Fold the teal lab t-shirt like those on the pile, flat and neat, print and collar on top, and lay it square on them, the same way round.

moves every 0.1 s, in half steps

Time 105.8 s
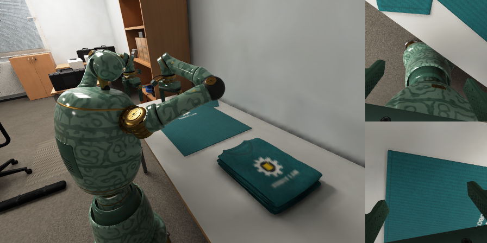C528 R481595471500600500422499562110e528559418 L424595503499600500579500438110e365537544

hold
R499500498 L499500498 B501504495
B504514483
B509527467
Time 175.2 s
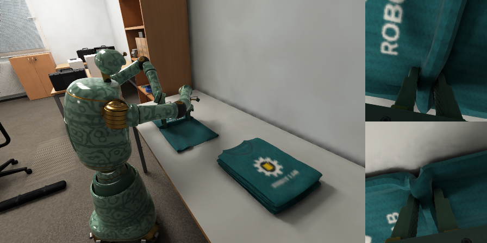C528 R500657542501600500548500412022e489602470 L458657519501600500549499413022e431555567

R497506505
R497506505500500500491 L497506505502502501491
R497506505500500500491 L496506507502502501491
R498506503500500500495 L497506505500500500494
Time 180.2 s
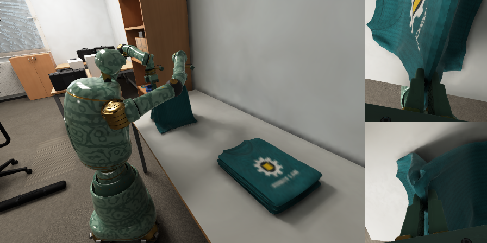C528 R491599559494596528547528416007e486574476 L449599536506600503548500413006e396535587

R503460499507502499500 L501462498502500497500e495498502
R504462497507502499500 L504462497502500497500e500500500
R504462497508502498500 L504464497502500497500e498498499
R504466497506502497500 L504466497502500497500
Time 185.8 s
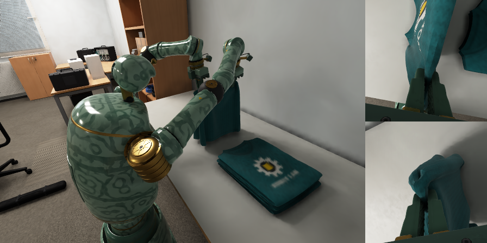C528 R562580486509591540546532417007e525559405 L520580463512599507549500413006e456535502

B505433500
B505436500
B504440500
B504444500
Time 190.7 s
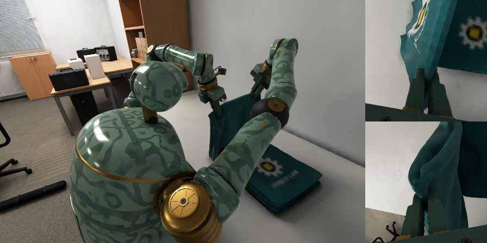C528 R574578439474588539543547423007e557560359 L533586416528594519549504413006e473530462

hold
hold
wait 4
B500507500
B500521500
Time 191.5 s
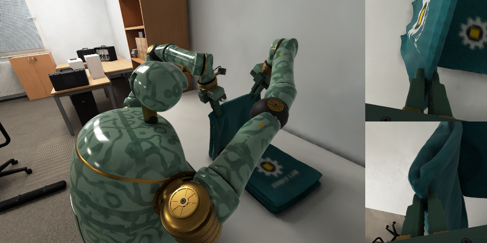C528 R574578439474588540543547423007e556560360 L532585416528594520549504413006e472530463

B500533500
B500538500
B500534500
B500522500
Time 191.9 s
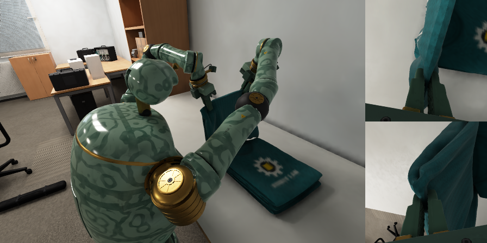C528 R566578453474588539543547423007e549560372 L525586430528594519549503413006e466530475

hold
hold
hold
hold
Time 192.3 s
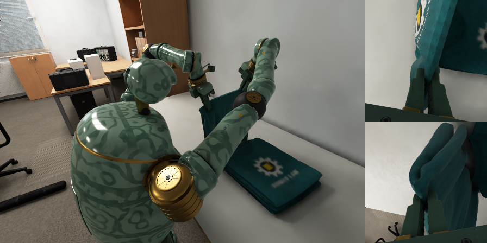C528 R566578453474588539543547423007e548560374 L524585431528594519549504413006e465530477

hold
hold
hold
hold
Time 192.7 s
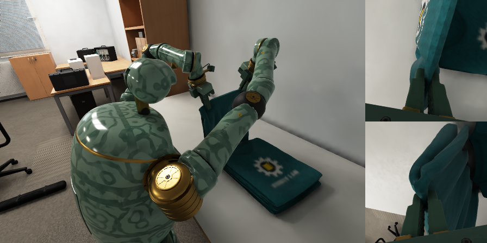C528 R565578454474588539543547423007e548560374 L524585431528594519549504413006e465530477

hold
hold
hold
hold
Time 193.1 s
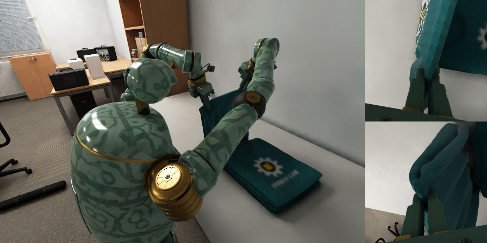C528 R565578454474588539543547423007e548560374 L524585431528594519549504413006e465530477

hold
hold
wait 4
R502498497 L500498496
R505498491 L503498490
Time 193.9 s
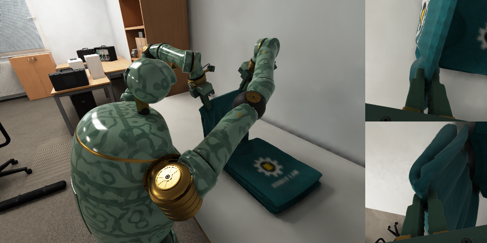C528 R566578453474588539543547423007e548560374 L524585431528594519549504413006e465530477

R508498486502500501500 L508496486499500497500
R513498482 L510496483
R514496478503500499500 L514498480498500499500
R518498476504500500500 L518498476
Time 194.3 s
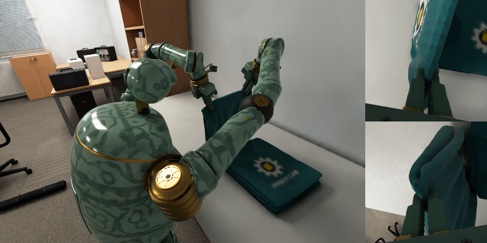C528 R568578450474588541543548424007e553561370 L527585427529594518549502413006e467530475

R519498474 L519496474498500499500
R521498475 L519496474498500499500
R518498476502502501500 L518496476
R520500477 L520496477498500499500
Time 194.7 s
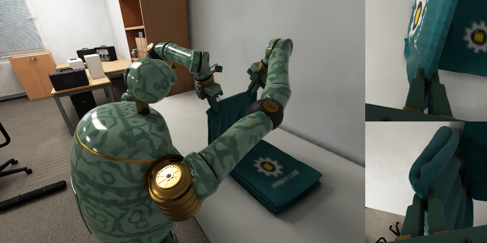C528 R573578445474587542542550424007e557563365 L532585422529594518549502413006e472529470

R521500475 L521498475497500501500
R522500478503500499500 L520498477
R519500479 L519498479
R522500478 L522498478498502499500
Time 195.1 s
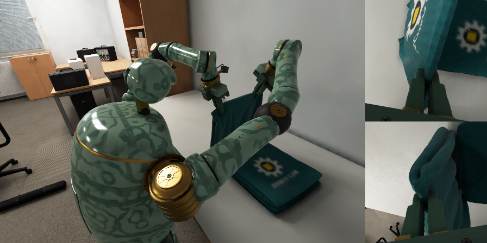C528 R578578440474586543542550425007e560564360 L536585417528595517549501413006e476529466

R522502478 L522498478
R523504479501502498500 L522500481499500502500
R522508481 L522502481
R525510480 L525504480499500502500
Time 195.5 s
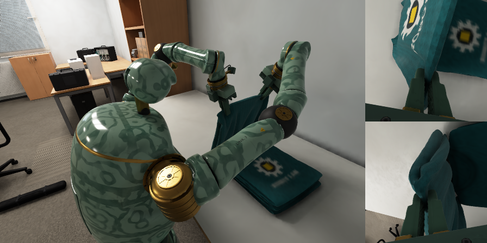C528 R583580436475586544542550424007e562565357 L541585413527595516549501413006e481530461

R524510481501500498500 L524506481497500501500
R524512481 L524506481497500501500
R524514481501502498500 L521506482499500502500
R522514481501502498500 L522506481499500502500
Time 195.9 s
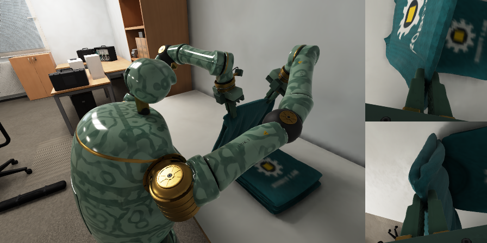C528 R588583432476586544542550424007e564566354 L547587409525596514549500413006e486531457

R521512482 L521508482499500502500
R521512482501502498500 L521508482498500503500
R519514483 L520510481
R520516481502500497500 L520510481499500502500
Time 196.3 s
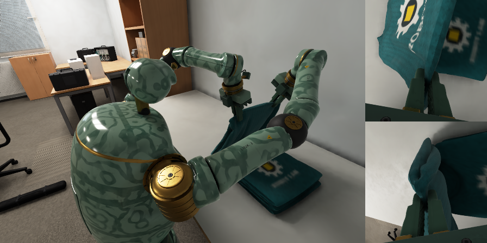C528 R593586429477586545542550424007e566568351 L552589406522597513549501413006e490534453

R520518481 L520512481499500502500
R519518483501502498500 L519514483496500503500
R519520483 L519516483496500503500
R519520483501502498500 L519516483498500503500
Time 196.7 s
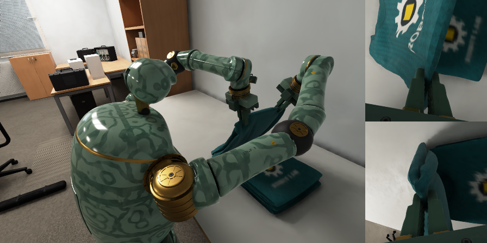C528 R597590426479586546542550424007e568571347 L555592403520597512549500413006e495537449

R517520482 L517516482
R515520481 L515516481499502502500
R513520482501500498500 L513516482496500503500
R513520482502502497500 L513518482496500503500
